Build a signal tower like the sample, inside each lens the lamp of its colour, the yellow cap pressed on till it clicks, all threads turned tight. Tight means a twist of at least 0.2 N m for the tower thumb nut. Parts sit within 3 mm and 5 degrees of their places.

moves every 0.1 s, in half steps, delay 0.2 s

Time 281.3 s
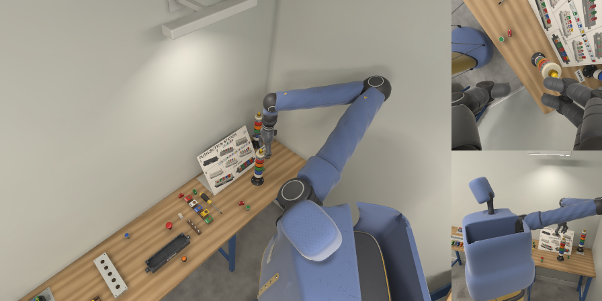C548 R554797514500600500489500599050t500463660i515535661m485535661e652675486

done
